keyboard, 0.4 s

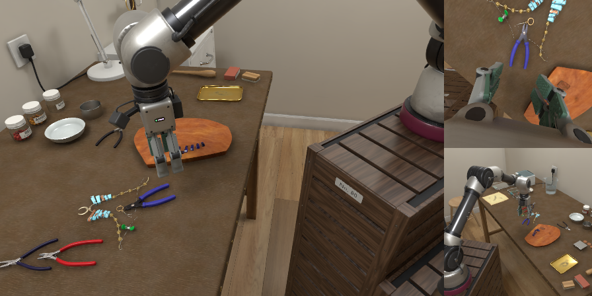R -137 416 510, 1 100 1, -37 0 93, 66. Camera 520, -3 61 79, 100 4 0

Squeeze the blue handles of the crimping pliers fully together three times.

> a15 f7 s15 q5
